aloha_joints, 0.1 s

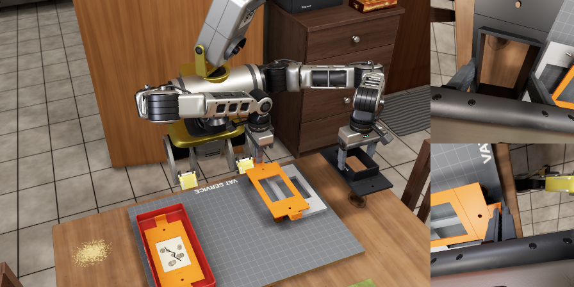R joints 119 3 -99 110 -64 75 9, 279 58 75, -1 -1 -100, -100 -3 1, 3. L joints 103 54 -84 94 99 -106 42, 456 287 130, -1 0 -100, 2 -100 0, 79. Torso joints 220. Base. Camera 1303 -369 968, -77 22 -60, 31 95 -5
[1.794, 0.946, -1.468, 1.633, 1.725, -1.851, 0.732, 0.72, 2.070, 0.056, -1.733, 1.913, -1.123, 1.303, 0.154, 0.03, 0.220, 0.000, 0.000, 0.000]

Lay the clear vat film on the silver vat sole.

[1.796, 0.946, -1.467, 1.633, 1.727, -1.852, 0.733, 0.63, 2.072, -0.090, -1.720, 1.777, -1.104, 1.299, 0.166, 0.00, 0.220, 0.000, 0.000, 0.000]
